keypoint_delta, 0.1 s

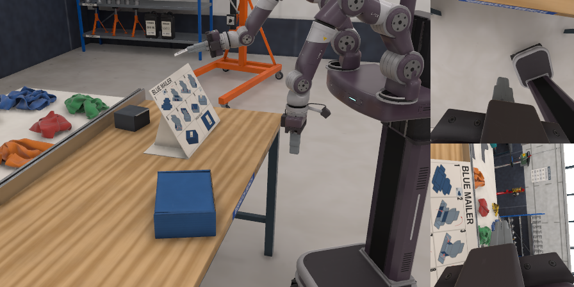R -100 441 1894, -97 21 -12, -21 -98 -3, 0. L 250 652 1407, 0 100 0, 36 0 93, 0. Base. Camera 821, 0 41 91, 100 1 0

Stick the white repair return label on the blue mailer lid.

R500500501501500500501500500 L500500501502499504499499495 B543549488
